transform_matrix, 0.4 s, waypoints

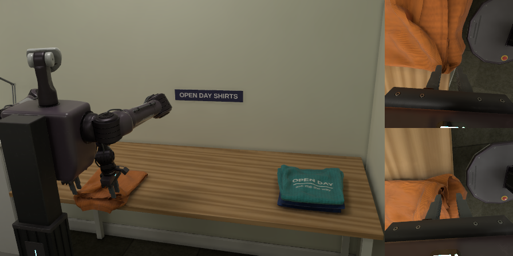R 277 -106 67, 22 0 -98, -98 0 -22, 30. L 270 92 68, 23 0 -97, -97 1 -23, 30. Base. Camera -1163 -921 938, 90 27 -33, 27 -96 -5
right matrix: -0.003 -0.976 0.219 0.277 -1.000 0.002 -0.002 -0.106 0.001 -0.219 -0.976 0.067; gripper: 0.030
left matrix: -0.009 -0.973 0.230 0.270 -1.000 0.008 -0.005 0.092 0.003 -0.230 -0.973 0.068; gripper: 0.030
base: 0.000 0.000 0.000

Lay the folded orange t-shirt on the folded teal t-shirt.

right matrix: -0.004 -0.992 0.124 0.306 -1.000 0.003 -0.003 -0.106 0.002 -0.124 -0.992 0.114; gripper: 0.035
left matrix: -0.007 -0.991 0.131 0.300 -1.000 0.007 -0.003 0.092 0.002 -0.131 -0.991 0.114; gripper: 0.035
